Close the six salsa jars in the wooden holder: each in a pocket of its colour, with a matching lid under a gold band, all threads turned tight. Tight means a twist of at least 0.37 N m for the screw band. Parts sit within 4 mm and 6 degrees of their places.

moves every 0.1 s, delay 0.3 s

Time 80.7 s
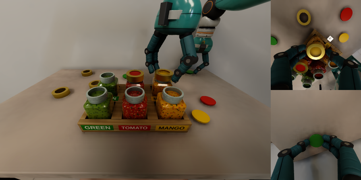C535 R569545360499600503407498537032t500475645i512525646m488525646e585470286 L519524310498600500566501425054t500536645i512465646m488465647e449459291 E500535

L499500501501443500500
L500501501501443500500
L500501501500444500500e500494500
L500500500500444500500
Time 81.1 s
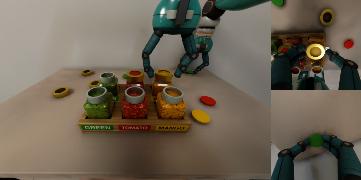C535 R569545360499600503407498537032t500475645i512525646m488525646e585470286 L519524310499600499600501500054t500536645i512465646m488465647e449458291 E500535

L500500501500444500500
L500500500500444500500
L499500500500444501500
L499500500500444501500
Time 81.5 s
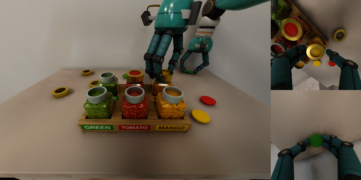C535 R569544360499600503407498537032t500475645i512525646m488525646e586470286 L519524310500600499566500575054t500536645i512465646m488465647e449456291 E500535

L500501501501443500500
L500500500501443500500
L500500500500444500500
L499500500499444500500
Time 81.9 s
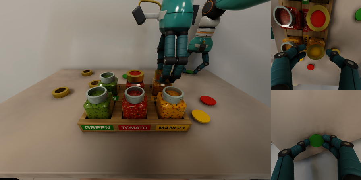C535 R569544360499600503407498537032t500475645i512525646m488525646e586470286 L519524310500600500488500599054t500536645i512465646m488465647e449454291 E500535

L500500500500447501500
L500500501500467501500
hold
hold
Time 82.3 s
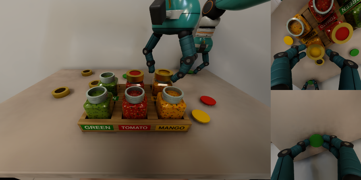C535 R569544360499600503407498537032t500475645i512525646m488525646e586470286 L519524310500600500418500557054t500536645i512465646m488465647e449451290 E500535

L500500500500500500500
hold
hold
hold
Lt500495500i500505500m500505500
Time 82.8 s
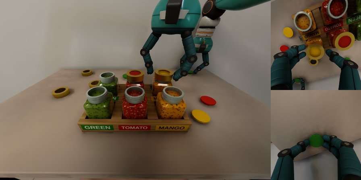C535 R569544360499600503407498537032t500475645i512525646m488525646e586470286 L519524310500600500408500540054t500536645i512465646m488465647e450450290 E500535

hold
Lt500495500m500505500
L500500500500502500500t500495500i500505500m500505500
L500501500500508500500t500495500m500505500
L500501501500517500500t500499500i500501500m500501500
L500501501500533500500t500487496i500509498m500510498
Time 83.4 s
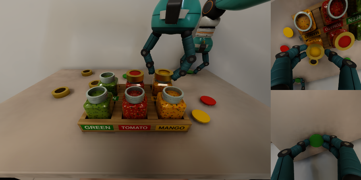C535 R569544360499600503407498537032t500475645i512525646m488525646e586470286 L519524310500600500408500540046t500532646i512469646m488469647e450450290 E500535

L500501501500547500500t500474490i500519494m500519494
L501501500500553500500t500466485i500527491m500527491
L501501500500555500500t500468486
L501501500499555500500t500467486m500527491
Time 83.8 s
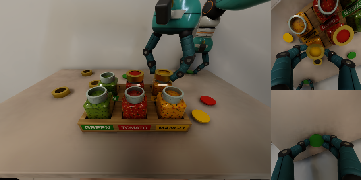C535 R569544360499600503407498537032t500475645i512525646m488525646e586470286 L519524310500600500423500564042t500530645i512470646m488471647e449451290 E500535

L501500500499555500500
L501500500500555500500
L500500499500555500500
L500500499500555500500
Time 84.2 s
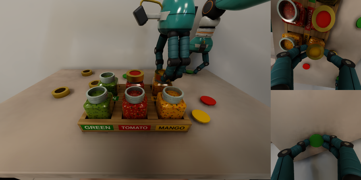C535 R569544360499600503407498537032t500475645i512525646m488525646e586470286 L519524310500600500493500600039t500528645i512472646m488472646e449454291 E500535

L500501500500555500500
L500501500500555500500
L500500499500555500500
L500500499500555500500
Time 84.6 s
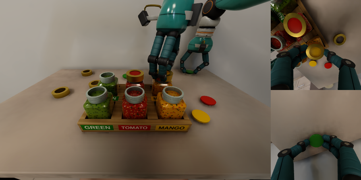C535 R569544360499600503407498537032t500475645i512525646m488525646e586470286 L520524310500600500569500573039t500528645i512472646m488472646e449456291 E500535

L500500500499555500500
L499500500499554500500
L499500500500555500500
L499500500500555500500
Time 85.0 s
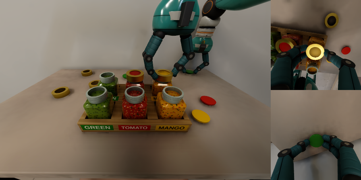C535 R569544360499600503407498537032t500475645i512525646m488525646e586470286 L520525310500600501600500499039t500528645i512472646m488472646e449458291 E500535

L500500500500554500500
L500500501500555500500
L499500501499555500500
L499500501499555500500
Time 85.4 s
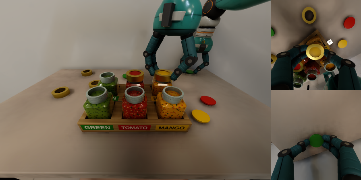C535 R569544360499600503407498537032t500475645i512525646m488525646e586470286 L519525309500600500567500426039t500528645i512472646m488472646e448459291 E500535

L500500500500551499500
L500500500500536499500
L500500501500520500500
L500500501500512500500
